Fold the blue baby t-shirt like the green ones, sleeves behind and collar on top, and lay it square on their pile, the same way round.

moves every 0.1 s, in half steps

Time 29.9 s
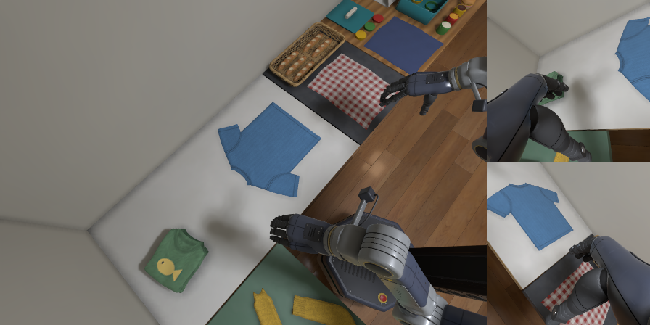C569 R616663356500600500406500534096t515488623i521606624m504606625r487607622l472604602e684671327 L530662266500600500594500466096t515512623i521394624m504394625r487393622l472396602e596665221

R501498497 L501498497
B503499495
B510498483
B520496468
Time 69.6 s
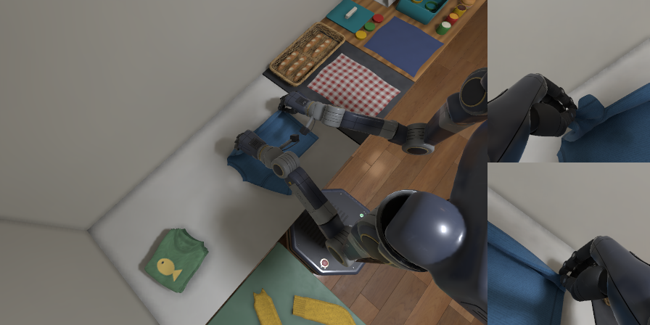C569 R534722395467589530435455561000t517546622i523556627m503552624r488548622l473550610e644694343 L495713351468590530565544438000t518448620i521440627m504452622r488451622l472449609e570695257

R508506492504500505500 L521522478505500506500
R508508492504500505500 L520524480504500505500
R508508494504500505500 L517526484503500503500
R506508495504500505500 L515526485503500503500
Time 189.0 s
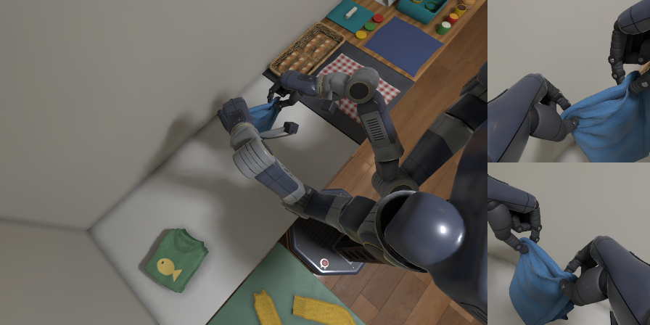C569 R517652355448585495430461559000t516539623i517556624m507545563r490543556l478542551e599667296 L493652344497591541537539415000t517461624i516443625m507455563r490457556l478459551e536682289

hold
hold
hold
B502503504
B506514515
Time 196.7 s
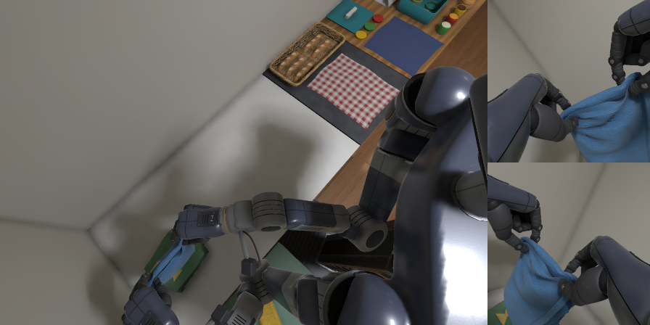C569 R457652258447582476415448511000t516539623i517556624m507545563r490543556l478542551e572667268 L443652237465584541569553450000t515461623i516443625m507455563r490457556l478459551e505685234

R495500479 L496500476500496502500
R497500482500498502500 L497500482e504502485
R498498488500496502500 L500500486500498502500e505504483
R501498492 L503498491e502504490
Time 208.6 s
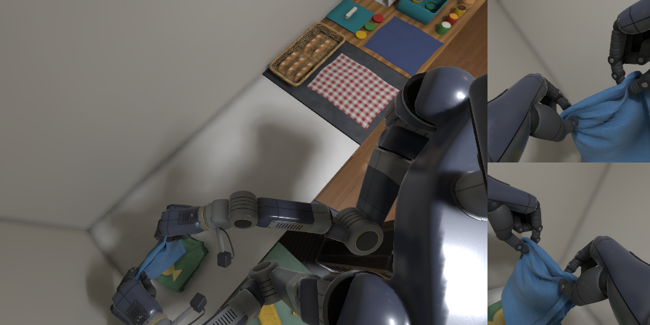C569 R443665262447581476416447508000t516539623i517556624m507545563r490543556l478542551e566661266 L429664240463583541569554452000t515461623i516443625m507455563r490457556l478459551e511688234

R486518512 L486518512
R484520513 L484520513
R482522515 L484522513
R482524513500500502500 L482524515500500502500
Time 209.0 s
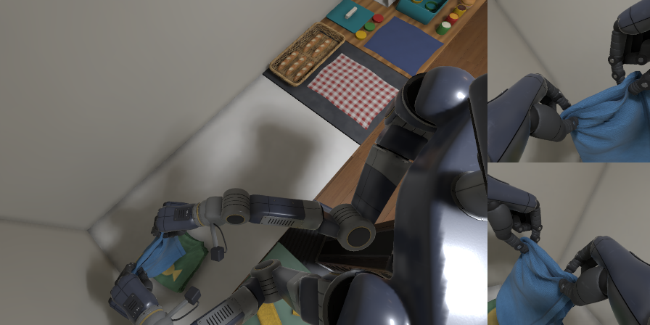C569 R439670264446581476416447509000t516539623i517556624m507545563r490543556l478542551e563663268 L424669243463583541569554452000t515461623i516443625m507455563r490457556l478459551e512688234

R482524515 L480526515
R482524515 L480524515
R480524515 L482522515
R480524515 L482524515
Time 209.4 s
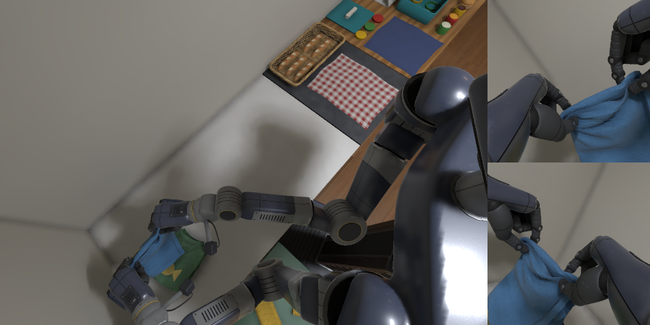C569 R434675268446581476416446509000t516539623i517556624m507545563r490543556l478542551e559664272 L419675246463583542569555452000t515461623i516443625m507455563r490457556l478459551e513689235

R482522515 L482524515
R484522513 L484520513500500502500
R486520512500500502500 L485518510
R488518512 L487516510
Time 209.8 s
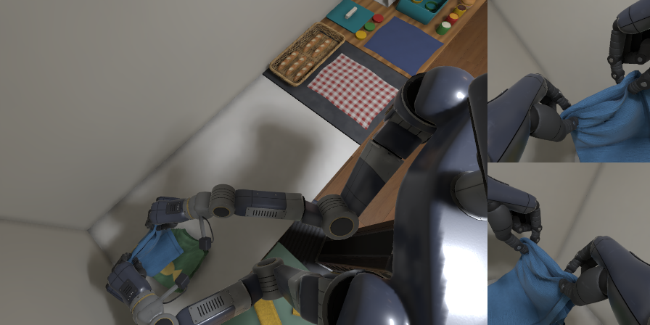C569 R429681270446581477416446508000t516539623i517556624m507545563r490543556l478542551e556665275 L415681248462583542568555452000t515461623i516443625m507455563r490457556l478459551e514689236

R489514510 L489514510
R491510507 L491512507
R495508505 L493508507
R497504505 L497504505
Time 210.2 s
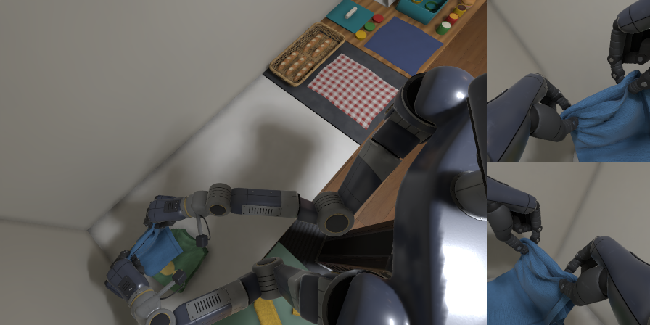C569 R427683272446581477416446508000t516539623i517556624m507545563r490543556l478542551e554666277 L412683250462583542568555452000t515461623i516443625m507455563r490457556l478459551e513689236

hold
L502498502
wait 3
R508502499 L508500497
R512504496 L511502494
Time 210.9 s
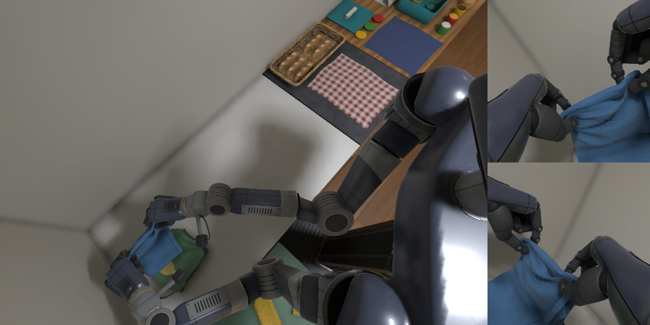C569 R427684272445580477416446508000t516539623i517556624m507545563r490543556l478542551e554666277 L413684250462583542568555452000t515461623i516443625m507455563r490457556l478459551e514689236

R515504492 L515504492
R519506491 L519506491
R521508489 L521508489
R523510488 L522510486
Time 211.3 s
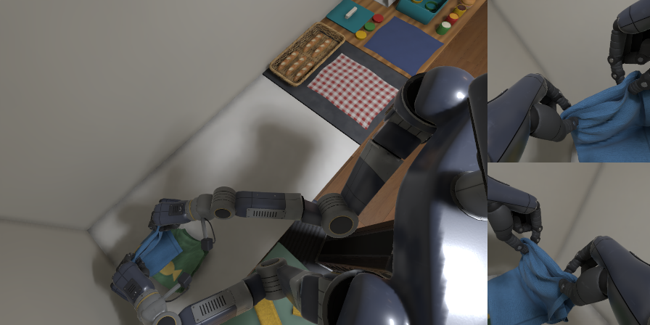C569 R430685269445580477416446508000t516539623i517556624m507545563r490543556l478542551e557667276 L416685248462583542568555452000t515461623i516443625m507455563r490457556l478459551e516690236

R524512486 L524512486
R524514486 L524514486
R524518484 L524516484
R526522484 L526520484
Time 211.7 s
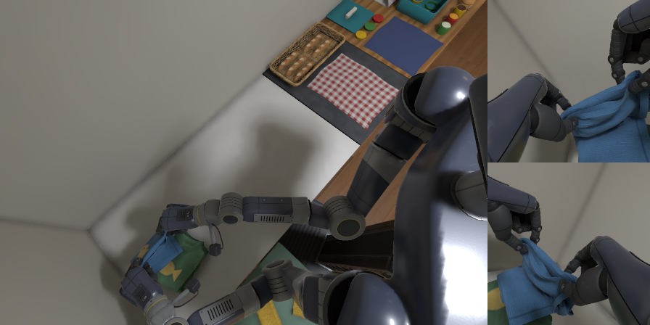C569 R435689266446581477416446508000t516539623i517556624m507545563r490543556l478542551e562669275 L421689244462583542568555452000t515461623i516443625m507455563r490457556l478459551e521691235

R526522484500500502500 L526522484502500502500
R526524484502500502500 L526524484
R526526484502500502500 L526526484500500502500
R526528484503500504500 L526528484501500504500
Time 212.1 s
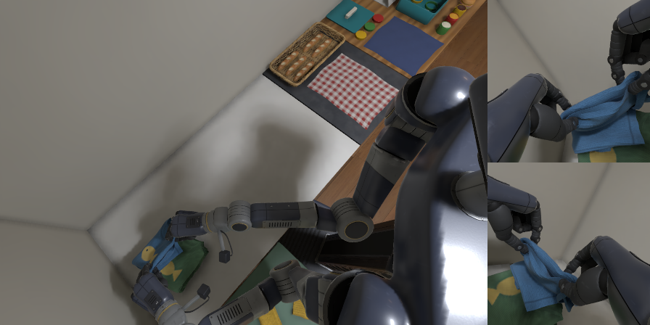C569 R440695262445580477417445508000t516539623i517556624m507545563r490543556l478542551e568671274 L426695241461582542568556453000t515461623i516443625m507455563r490457556l478459551e527693234

R524528484 L524528484503500504500
R524530484500500502500 L524528484
R524528484501500504500 L524530484502500502500
R522528486503500504500 L522528486503500504500
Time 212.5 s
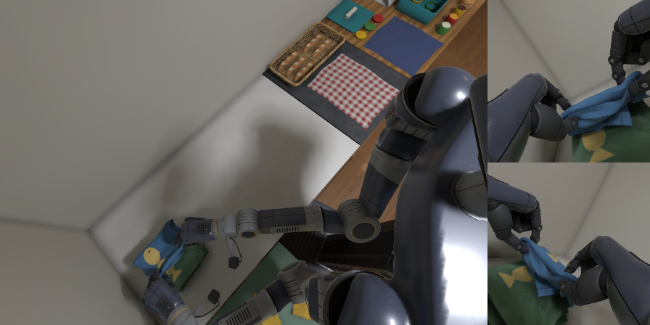C569 R445702259442579478419443507000t516539623i517556624m507545563r490543556l478542551e573673273 L431702237459580544567559454000t515461623i516443625m507455563r490457556l478459551e533694233

R522528486503500504500 L522526486503500504500
R520526487503500504500 L520526487501500504500
R519524489503500504500 L519526489501500504500
R519522489503500504500 L517524489503500504500
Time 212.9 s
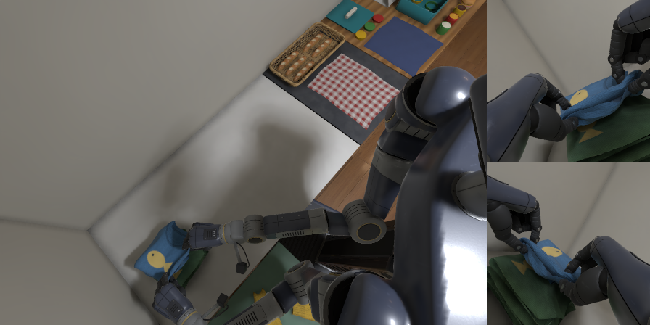C569 R449708256440578480420440506000t516539623i517556624m507545563r490543556l478542551e577674273 L435708234457579545565561455000t515461623i516443625m507455563r490457556l478459551e538694233

R517522491503500504500 L517520489503500504500
R513520492 L515518492503500504500
R511518494501500504500 L513518494503500504500
R511514494503500504500 L511516494
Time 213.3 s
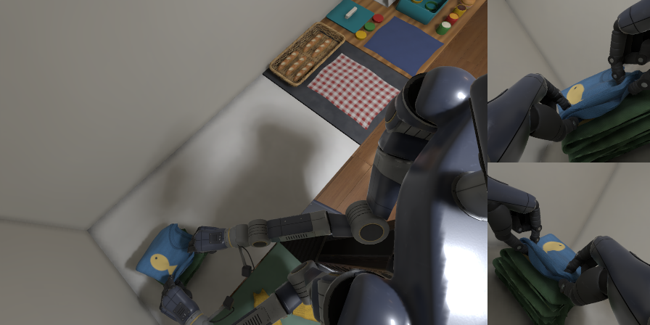C569 R452712254438576481422438505000t516539623i517556624m507545563r490543556l478542551e579674273 L437712232455576546563564456000t515461623i516443625m507455563r490457556l478459551e540695233

R510512497 L508510497500500502500
R508508497500500502500 L508510497500500502500
hold
R502504500
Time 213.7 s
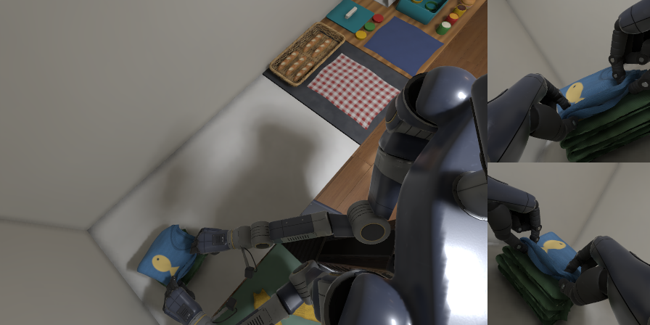C569 R453714253437576482423437505000t516539623i517556624m507545563r490543556l478542551e579674272 L439714231454575547562565457000t515460623i516442625m507455563r490457556l478459551e541695233

hold
hold
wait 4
R502500500 L500502500
R501500496 L500502498
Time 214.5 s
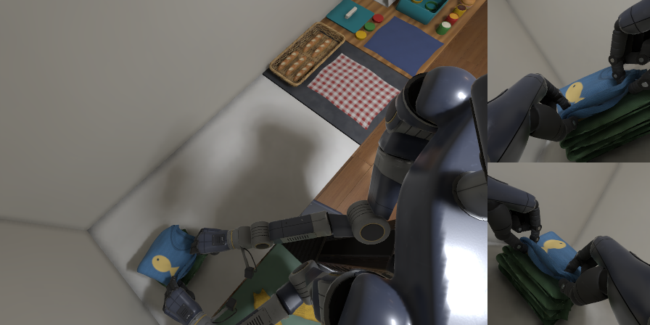C569 R453715253437576482423437505000t516539623i517556624m507545563r490543556l478542551e579674272 L438714231454575547562565456000t515460623i516442625m507455563r490457556l478459551e541695233

R501502494 L499504494
R499502492 L499504492500500500500
R499504492 L499504492
L499504494
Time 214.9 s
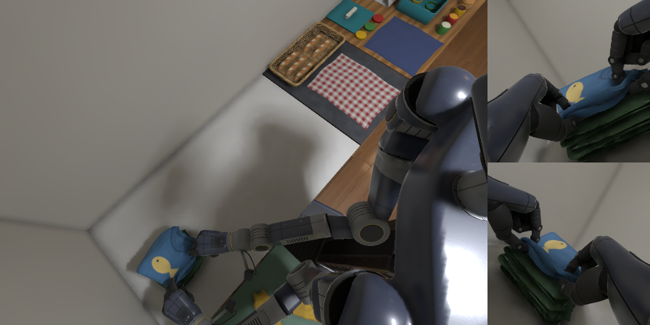C569 R452715251437576482423437505000t516539623i517556624m507545563r490543556l478542551e578673271 L438715230454575547562565456000t516460623i516442625m507455563r490457556l478459551e539695233

R500502498
hold
hold
L500502500
R498500500t500504499i501494498m500500502r500499502l500499501 L500500502t501493498i502510497m500500502r500501502l500501501
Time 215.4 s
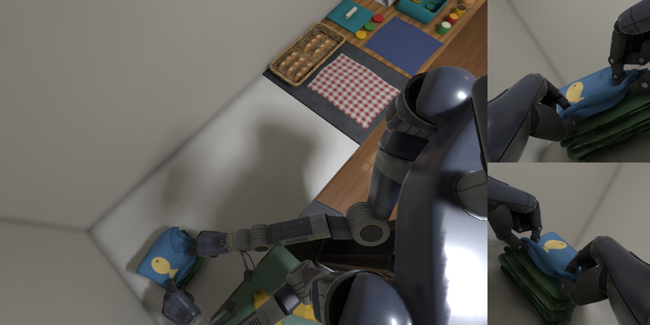C569 R452715251437576482423437505000t516539623i517556624m507545563r490543556l478542551e578673271 L438714229454575547562565457000t515461623i516442625m507455563r490457556l478459551e539695233

R498498500t499496501i499502500m500498507r500498506l501497503 L498498502t500503500i500500499m500501504r500502506l501502505
R498496500t499491502i499508501m500499510r500498505l501498505 L498498502t500507501i500497500m500501510r500502505l501503506
R498496500t498487502i498511501m500499508r500498507 L500496502t499514501i499490500m500501506r500502507l501501507
R500496498i499508501m500500505r500499505l500499503 L502496502t499510501i499494500r500501505
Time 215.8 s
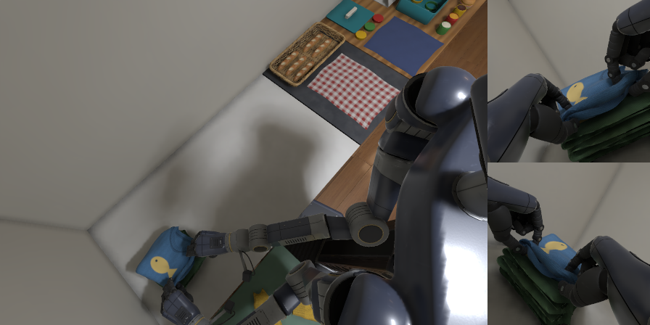C569 R451714251437576482423437505005t516534623i515565625m507544572r490540563l479540556e577672271 L437714229454575547562565457005t516466624i516437625m507456571r490460563l479461558e539695233

R506496497t498483501i499507500l500500502 L504496501t499516501i499490500m499500502
R509496495i500502500m500500502l500500502 L508496499i500497500r500500502l500500501
R511498494t499484500i500503500l500500502 L512496496t499516500i500496500
R513498492t500486500 L515498494t499513500m500500502
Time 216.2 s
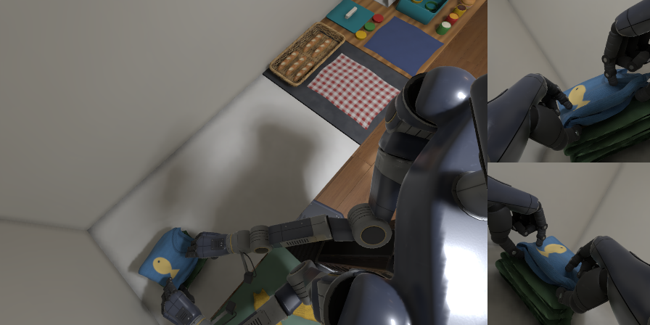C569 R452713250437576482423437505018t515524623i515569625m507544574r490540566l478539558e578671270 L439713229454575547562565456019t515477624i515431625m506456573r490460566l479461559e539695233

R515498492t500488501l500500501 L517498491t499511500
R517498491l501500501 L517496489
R519494491 L517494491
R519490489t501494501 L517490491t499504501
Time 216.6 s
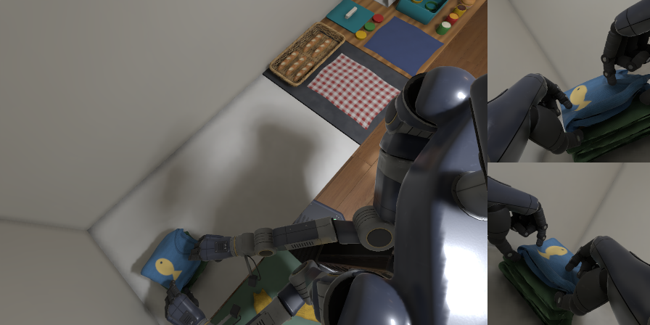C569 R456712248437576482422437505024t514517624i515570625m507544575r490540566l479539559e581670268 L442712227454575547562565456025t515483624i515430625m506456574r490460566l479461559e541695233

R517484491t501497501 L517484491t500502501
R515478494t501499501 L515478494t500499501
R510470497t500504500 L512470496t501494500
R506464497t500507500 L506464499t501493500
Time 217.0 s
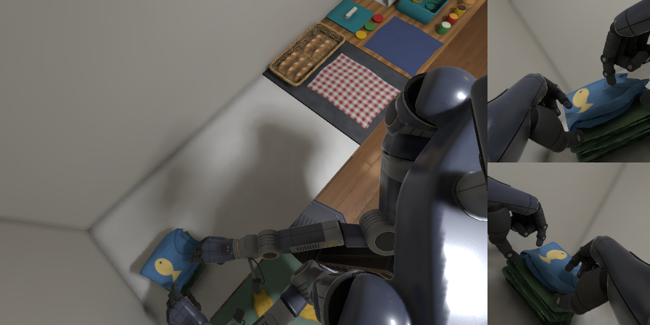C569 R458707246437576482422437505025t515517625i515570625m507544575r490540566l479539559e585668266 L444707225454575547562565456024t515482625i515430625m506456574r490460566l479461559e542695233

R504464499t500507499 L502462500t500494500
R500464502 L500464502
R499468504 L498470502
R499474504 L499476504
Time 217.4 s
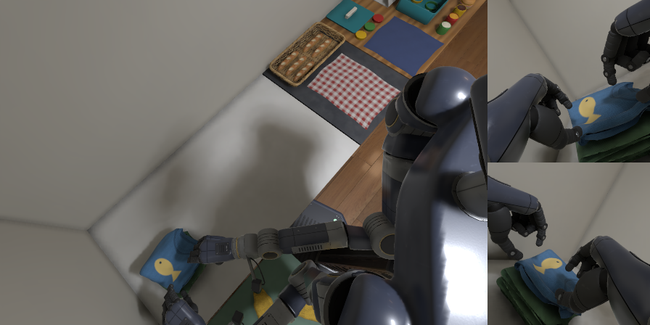C569 R458700247437576482422437505019t515523624i515570625m507544575r490540566l479539559e586665263 L444700226454575547562565456020t515477625i515430625m506456574r490460566l479461559e540695233

R500486502 L501484504
hold
hold
hold
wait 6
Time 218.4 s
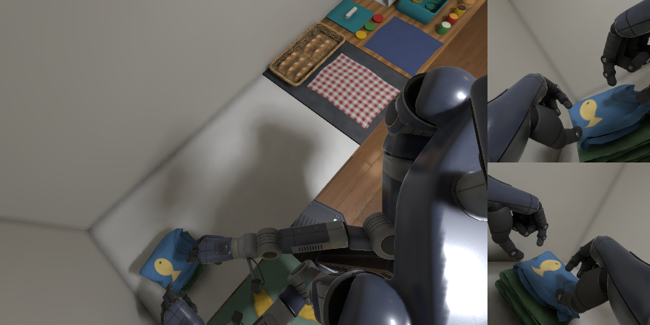C569 R457699247437576482422437505019t515523624i515570625m507544575r490540566l479539559e586665263 L444699226454575547562565456019t515477625i515430625m506456574r490460566l479461559e540695233

R507490509i500501500e507526521
R513482516502498500500e514546538
R518474528e520558552
R523470529500498498500t500499500i500502500e516550548
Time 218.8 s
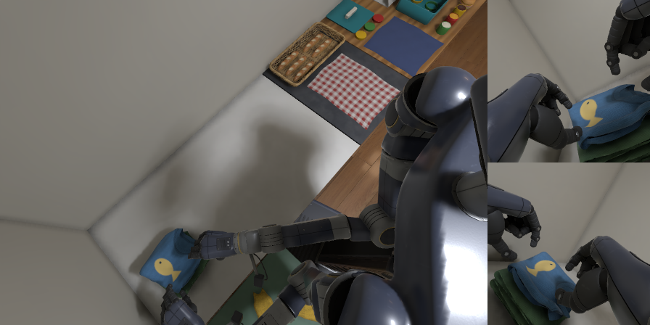C569 R460695250438576482422437503019t515523624i515571625m507544575r490540566l479539559e588673270 L444699226454575547562565456019t515477625i515430625m506456574r490460566l479461559e540694233

R525472529e512546551
R525476531500498498500t500498500i500502500e510544553
R528484534502498498500
R530492538502496498500t500498500i500501500
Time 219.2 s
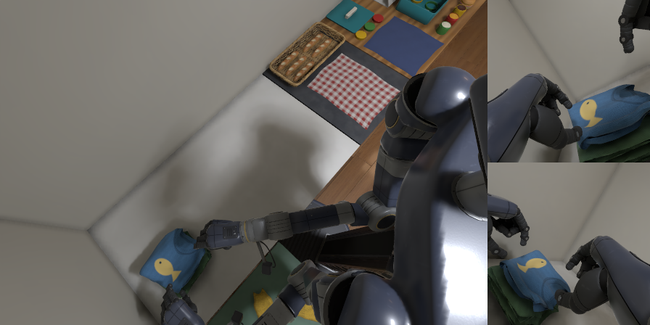C569 R465691257440578481421439501022t515521624i515573625m507544575r490540566l479539559e591682281 L444699226454575547562565456019t515477625i515430625m506456574r490460566l479461559e540695233

R531494544504496497500i500501500
R531494546t500498500i500502500
R532496548504498497500
R532496550504498497500
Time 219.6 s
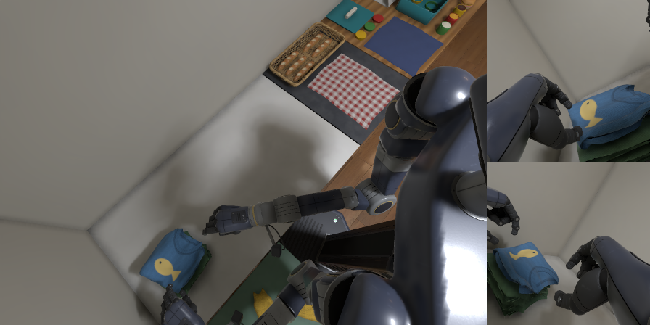C569 R472690268442579482420440498025t515519624i515575625m507544575r490540566l479539559e595689293 L444699226454575547562565456019t515477625i515430625m506456574r490460566l479461559e540695233

R530498550504500497500
R530498548506500497500t500499500i500501500e510518565
R527498544e507516570
R525498543504498499500t500498500e506514568
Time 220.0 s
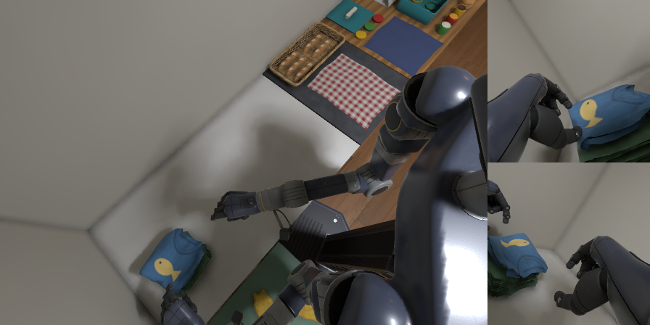C569 R478690278443580484419441496026t515519624i515575625m507544575r490540566l479539559e597693308 L444699226454575547562565456019t515477625i515430625m506456574r490460566l479461559e540694233

R524498541506498499500e503510570
R522498535506500497500e498506577 L502498500
R519500530e492502578
R514500526502500500500e489500573
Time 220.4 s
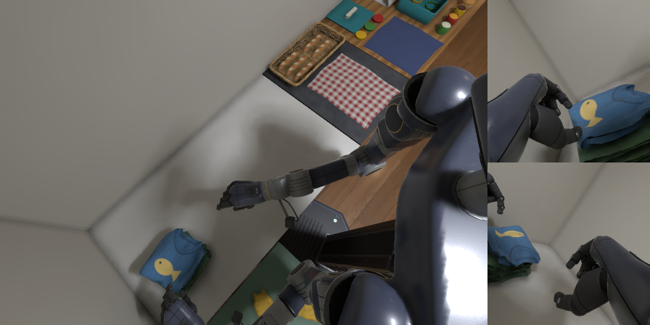C569 R481690286444581487418443494027t515517624i515576625m507544575r490540566l479539559e596694325 L444699226454575547562565456019t515477625i515430625m506456574r490460566l479461559e540694233

R510498513e493498544
Re498498512
hold
R502500500
